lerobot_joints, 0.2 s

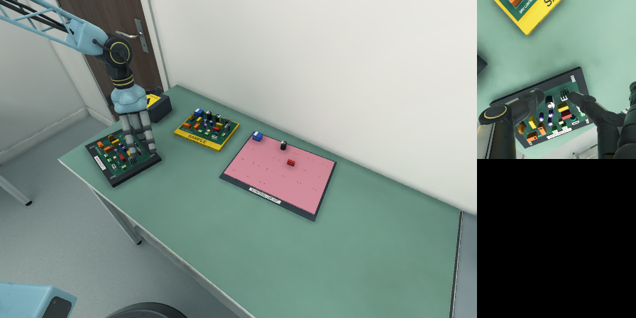R joints -31 52 -45 102 43 50 124, 705 -23 95, -9 -5 -99, -92 -37 10, 38, tips 0 -32 176, 30 119 162, 0 29 178, -30 116 164. Torso joints 561. Camera 96 -399 674, 66 4 -75, 7 -100 1
{"j1.pos": -31.2, "j2.pos": 52.5, "j3.pos": -45.2, "j4.pos": 102.2, "j5.pos": 42.7, "j6.pos": 50.2, "j7.pos": 123.9, "grip.pos": 25, "thumb_x.pos": 0.0, "thumb_y.pos": -31.8, "thumb_z.pos": 175.7, "index_x.pos": 30.3, "index_y.pos": 118.7, "index_z.pos": 161.9, "middle_x.pos": 0.0, "middle_y.pos": 29.4, "middle_z.pos": 177.9, "ring_x.pos": -30.3, "ring_y.pos": 116.2, "ring_z.pos": 164.2, "t1.pos": 561.1}

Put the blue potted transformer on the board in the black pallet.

{"j1.pos": -24.5, "j2.pos": 53.5, "j3.pos": -44.2, "j4.pos": 99.0, "j5.pos": 40.1, "j6.pos": 50.6, "j7.pos": 114.2, "grip.pos": 25, "thumb_x.pos": 0.0, "thumb_y.pos": -31.6, "thumb_z.pos": 175.5, "index_x.pos": 30.3, "index_y.pos": 123.3, "index_z.pos": 157.6, "middle_x.pos": 0.0, "middle_y.pos": 28.9, "middle_z.pos": 177.7, "ring_x.pos": -30.3, "ring_y.pos": 126.2, "ring_z.pos": 155.2, "t1.pos": 561.2}
